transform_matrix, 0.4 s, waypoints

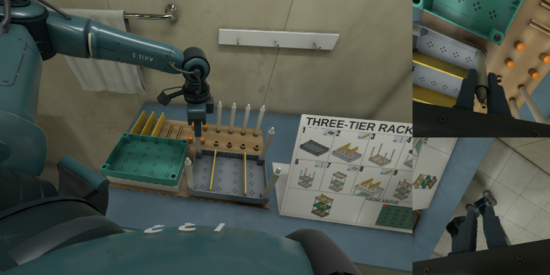R 329 -280 254, 1 1 -100, -43 -90 -1, 14. L 438 253 158, 1 0 -100, 86 51 1, 16. Base. Head 29 47. Camera 98 37 553, 60 33 -73, 48 -88 0
right matrix: 0.901 -0.434 0.010 0.329 -0.434 -0.901 0.006 -0.280 0.007 -0.010 -1.000 0.254; gripper: 0.014
left matrix: -0.511 0.859 0.006 0.438 0.859 0.511 0.000 0.253 -0.003 0.005 -1.000 0.158; gripper: 0.016
base: 0.000 0.000 0.000
head: 0.500 0.819

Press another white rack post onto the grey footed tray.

right matrix: 0.901 -0.434 0.009 0.330 -0.434 -0.901 0.005 -0.280 0.006 -0.009 -1.000 0.254
left matrix: -0.512 0.859 0.005 0.438 0.859 0.512 -0.003 0.253 -0.005 0.002 -1.000 0.156; gripper: 0.026
head: 0.498 0.819
